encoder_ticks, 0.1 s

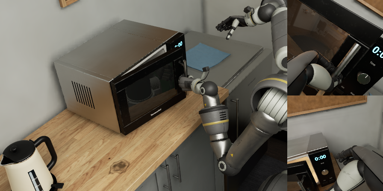R joints 135 51 -75 141 -113 90 -37, 506 -74 1259, 48 62 -62, 81 -58 5, 81, tips 13 -10 103, 18 89 104, 3 90 105, -11 90 102, -24 88 86. L joints 39 15 -21 130 7 -66 97, 629 50 1071, 54 -79 -27, -83 -56 -1, 0, tips 13 -36 103, 18 -42 105, 4 -38 102, -10 -45 102, -24 -45 92. Torso joints 204. Camera -305 1286 2056, 58 -59 -57, -77 -63 -13
3586,2627,1194,3653,765,3073,1631,81,13,-10,103,18,89,104,3,90,105,-11,90,102,-24,88,86,2487,2223,1808,3531,2127,1293,3156,0,13,-36,103,18,-42,105,4,-38,102,-10,-45,102,-24,-45,92,204

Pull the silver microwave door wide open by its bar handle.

3585,2625,1193,3653,764,3074,1632,81,13,-10,103,18,89,104,3,90,105,-11,90,102,-24,88,86,2439,2330,1859,3597,2308,1340,3126,1,20,-72,77,14,-17,90,4,-32,98,-10,-40,99,-21,-40,90,204
